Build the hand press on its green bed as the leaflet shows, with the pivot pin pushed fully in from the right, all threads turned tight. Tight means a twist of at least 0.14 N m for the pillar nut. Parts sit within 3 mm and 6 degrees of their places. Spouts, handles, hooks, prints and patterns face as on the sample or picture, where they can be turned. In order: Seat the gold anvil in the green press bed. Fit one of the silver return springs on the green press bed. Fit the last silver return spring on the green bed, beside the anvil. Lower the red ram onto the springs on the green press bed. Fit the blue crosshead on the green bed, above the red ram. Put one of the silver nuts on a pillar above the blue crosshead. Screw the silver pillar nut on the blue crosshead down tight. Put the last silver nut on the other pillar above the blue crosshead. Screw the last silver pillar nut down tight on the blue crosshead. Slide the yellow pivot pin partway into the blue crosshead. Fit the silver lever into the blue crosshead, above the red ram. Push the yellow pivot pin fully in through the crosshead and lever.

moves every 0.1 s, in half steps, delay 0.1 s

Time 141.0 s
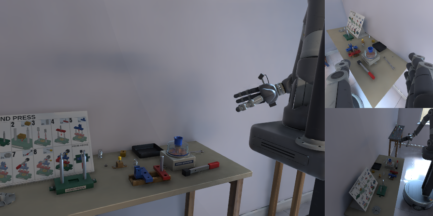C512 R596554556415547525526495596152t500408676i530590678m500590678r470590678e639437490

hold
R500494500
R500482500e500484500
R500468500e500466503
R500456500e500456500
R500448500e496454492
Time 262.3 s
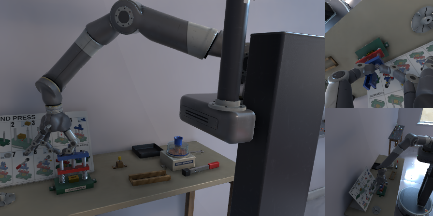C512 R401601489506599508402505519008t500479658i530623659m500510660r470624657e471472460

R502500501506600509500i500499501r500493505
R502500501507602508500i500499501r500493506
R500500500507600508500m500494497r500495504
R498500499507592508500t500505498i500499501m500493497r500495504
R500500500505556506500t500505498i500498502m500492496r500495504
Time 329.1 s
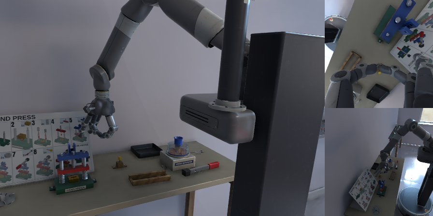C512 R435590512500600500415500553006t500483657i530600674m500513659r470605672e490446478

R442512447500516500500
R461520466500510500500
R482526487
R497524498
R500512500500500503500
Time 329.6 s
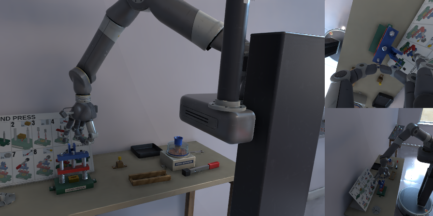C512 R421594499501600500423501563006t500483657i530600674m500513659r470605672e482453469

R500502500
hold
hold
hold
R502500501500502500500
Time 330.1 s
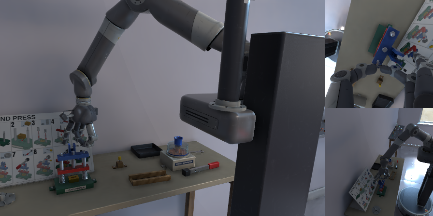C512 R421596499500600500423500563006t500483657i530600674m500513659r470605672e482454469

R502502501t500503499i500501499m500494498
R503510502t500506497m500490495r500507495
R503516502t500508496i500499500m500487493r500506496
R502518501i500497501m500487492r500504497
R502514501t500509495i500496502m500486492r500503498
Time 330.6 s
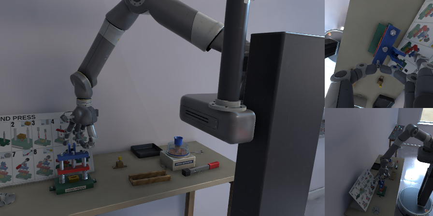C512 R422598500500600500423500564006t500483658i530600674m500512660r470606672e481455470

R503510500498500499500i500496502
R500508500r500503498
R500510500
R500510500
R500506500
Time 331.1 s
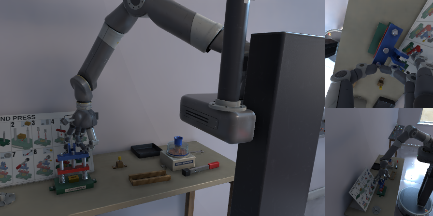C512 R422601500500600499423501564006t500483658i530596676m500512660r470605672e480457471

hold
hold
R503506500500538500500
R501506498502576501500
R501506498503590500500
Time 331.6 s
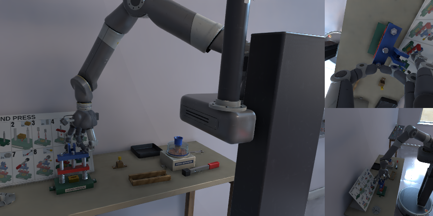C512 R422601500500600499437500578006t500483658i530596676m500512660r470605672e479458468

R501506498500592500500
R501506498500592500500
R500504500500592500500e485516454
R498504499501592498500
R500504500501592498500
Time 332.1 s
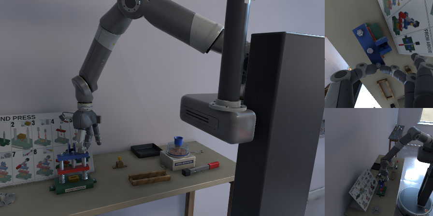C512 R423601499499600500510500599006t500483658i530596676m500512660r470605672e477459459

R499504502500590500500
R499504502500584500500
R498504503501554498500
R499504504
hold
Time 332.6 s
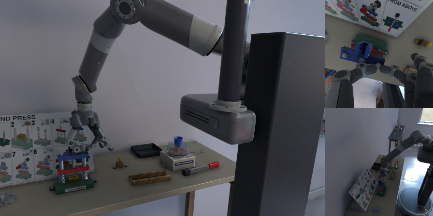C512 R423601498500600500575500566006t500483658i530596676m500512660r470605672e474463449

hold
Rt500505498m500493497r500501499
R499504504500502503500t500500499m500499500r500501500
R500504507499500512500t500498500m500501500r500501500
R498504509499492519500t500497500m500503500
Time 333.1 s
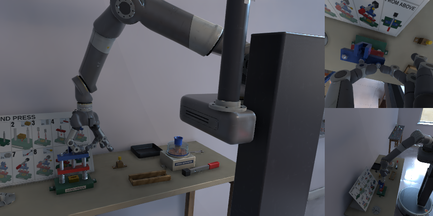C512 R423601498498600500576502565006t500483657i530596676m500512660r470604673e474463449

R500502507501462516500t500496500m500504500
R502500501505434506500i500502499m500505500r500501499
R501500498506452502500m500503500r500502499
R498500499502484501500t500499500
R500500500500498500500i500504498r500505497
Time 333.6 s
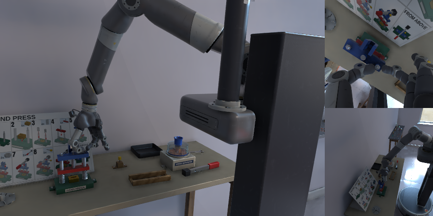C512 R422602499489599499549506587015t500479657i530597675m500517660r470604673e478457458

Rt500501500i500515492m500501500r500512492
Ri500517490r500509494
Ri500516490r500513490
R500498500502480501500t500505501i500516488m500496501r500513489
R500498500506442499500
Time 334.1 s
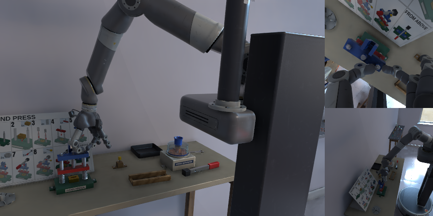C512 R422602499489599499547506588015t500480657i530615665m500518660r470616664e478457458

R499500502508418499500m500495500
R500502503509412502500t500499500i500503497m500494500
R500500503506430502500t500500499m500499499
R500500503503468500500t500503498i500498501m500496497r500498502
R500502500498514499500i500495504r500494505
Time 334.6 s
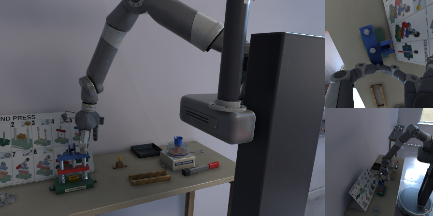C512 R422601499489599499482499598008t500481658i530624657m500512660r470624657e480455466

R502502501494558501500i500494505m500496498r500493506
R502502501492584501500r500493505
R502502501491590498500i500495504r500495504
R502502501491590498500i500495504r500496503
R502502501491590498500
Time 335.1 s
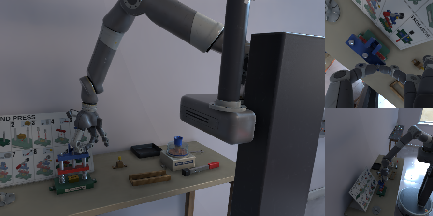C512 R422601499490599499544505590006t500482658i530617663m500511659r470616664e478456460

R502502501490590500500
R500502503490590500500t500504498i500498502m500496499r500498501
R500502503493570500500t500505498i500497502r500497502
R500502503498534499500i500496502m500496498r500496502
Ri500498501m500495498r500496502
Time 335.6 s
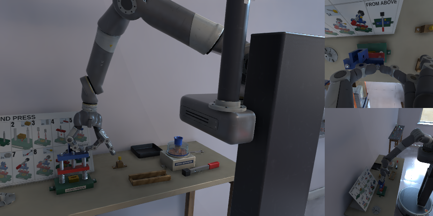C512 R422601499489599499593511536006t500482658i530612667m500511659r470613666e475460451

R502502501t500505497i500497502m500494497r500496503
Rt500506497i500497502m500493496r500497502
Rt500503498i500498501m500496498r500499501
Rt500500501i500501499m500499500r500501499
R500502503500478500500t500498500m500502500
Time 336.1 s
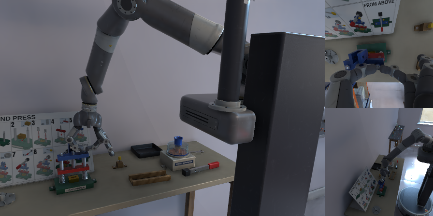C512 R422601499489599500593510535006t500482658i530608669m500511659r470608669e475460450

R499502502506442499500t500497500m500503500
R500502500509416502500t500496500m500504500
R500502500509410502500
R500500500510410500500t500497500m500502500e509488532
R500498500510410500500
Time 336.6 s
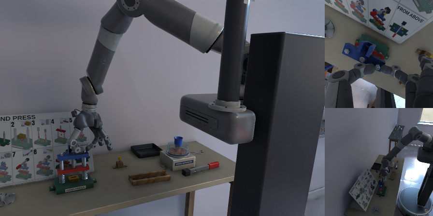C512 R422602499489599499553506584013t500479658i530610668m500515659r470610668e477458457

R497498500509410502500t500500499i500503498m500502500r500503498
R499500502509410502500t500502500i500508494r500509494
R499498502507432500500i500510493r500510493
R500498500503468500500i500509493m500501501r500509493
Ri500507495r500507495
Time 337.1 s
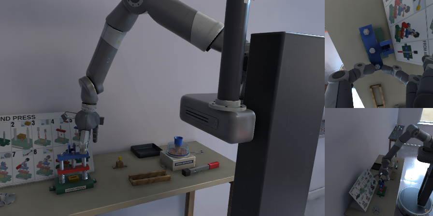C512 R422602500489599500482498598015t500479658i530618662m500517659r470618662e480455466

Ri500505496r500505496
Rm500501500
Rr500501499
R502500501500494500500t500504500i500501499m500496500
R500500500504462501500t500505500m500495500
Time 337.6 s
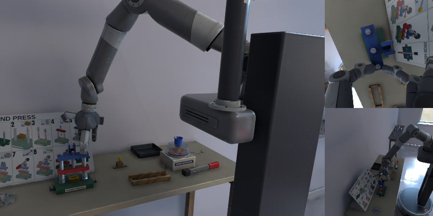C512 R422602499489599499479499598014t500480658i530624657m500518660r470622660e480455467

R500500500507428500500m500495500
R499500502510412500500t500499500m500495500
R499500502509416502500t500500499m500497498
R499500502504448501500t500502498i500496503m500495497r500499500
R500500500500490500500t500504498i500493506r500498502
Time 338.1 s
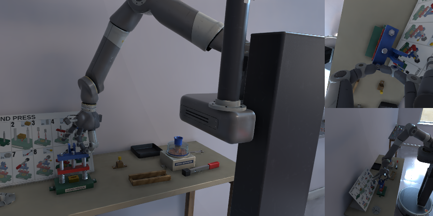C512 R422602499489599499424492565008t500482658i530624657m500512660r470623659e483454474

R501500498496538499500i500493506m500497499r500497502
R503502500493574500500i500494505r500499501
R501502498491588498500i500493505r500499501
R500502500491590498500
R500502500490592500500i500496503
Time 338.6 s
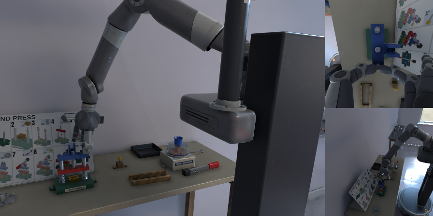C512 R422601499490599499466497594006t500482657i530615665m500512659r470617663e481454470

R500502500490592500500t500504498i500497502m500496498r500499501e485510456
R500502500491590498500t500505498i500497502m500495498
R500502500491590498500i500497502m500494498r500498501
R500502503490592500500t500506497i500497502r500498501
R500502503490590500500i500496502m500493497r500498501
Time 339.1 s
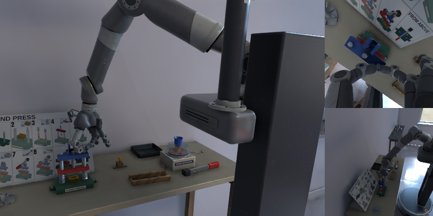C512 R422601499490599499550506586006t500483658i530610668m500512659r470616665e478457458

R500502503491590498500t500507496i500496502m500492496r500494504
R500502503493584500500i500496503r500492505
R500502503496552499500t500508496i500496502m500491496r500492505
R499502504498518499500t500508495i500495503m500490495r500493504
Rt500509495m500489495r500493504
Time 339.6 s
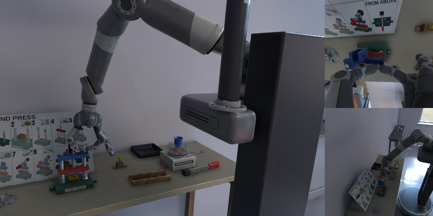C512 R422601499489599499593510536006t500483658i530604672m500512659r470607670e475460450

Ri500496502r500492504
Rt500507496m500491496r500495502
Rt500502499i500500499m500497499r500501499
R501502506502494501500t500499500i500502499m500501500r500506497
R501502506504462501500t500497500m500502500
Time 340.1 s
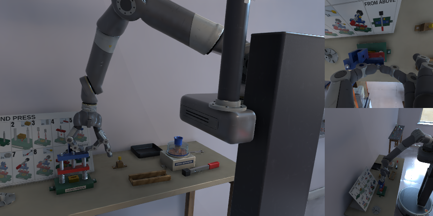C512 R422601499489599499592510537006t500483658i530600673m500512659r470601673e475461449

R499502504507428500500t500496500m500504500
R500502503510412500500t500496500m500504500
R500500500510408500500
R500500497510410500500t500498500
R498500499509410502500t500499500i500504498m500502500r500503498
